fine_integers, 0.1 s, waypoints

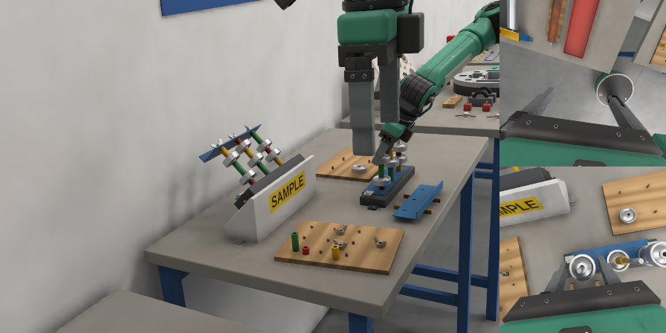R 584 -272 124, 46 -5 -89, -12 -99 -1, 59. L 392 579 453, 0 0 -100, 0 -100 0, 110. Base. Camera 264 1134 611, 43 -84 -32, -90 -43 -10
58447,-27232,12401,30221,-1813,7464,5872,39222,57948,45284,31404,-3,-26,11000,0,0,0

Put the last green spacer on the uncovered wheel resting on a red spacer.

55787,-26283,13399,30226,-1818,7471,5872,39223,57865,45328,31411,-3,-8,11000,2,2,8
